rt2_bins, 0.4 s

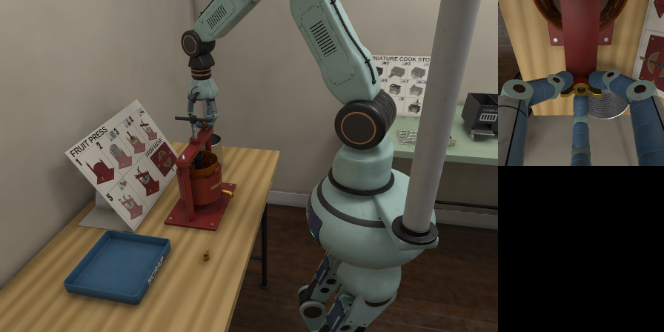R 408 -273 1053, 0 0 -100, 71 -71 0, 20, tips 0 -18 147, 16 9 147, -16 9 147. Base. Camera 291 763 1506, -2 -86 -51, -100 3 -2

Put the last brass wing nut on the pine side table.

0 128 128 128 128 128 128 254 128 134 125 118 122 123 137 122 124 128 128 128
